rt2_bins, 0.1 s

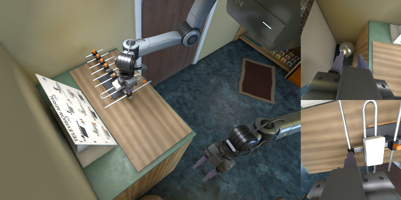R 475 -191 149, 0 0 -100, 22 -98 0, 0. L 371 317 207, 63 11 -77, 17 -99 0, 44. Base. Camera 642 371 967, -25 -48 -84, -91 42 4

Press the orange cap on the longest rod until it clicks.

0 126 127 134 128 128 128 255 128 128 128 128 128 128 137 128 128 128
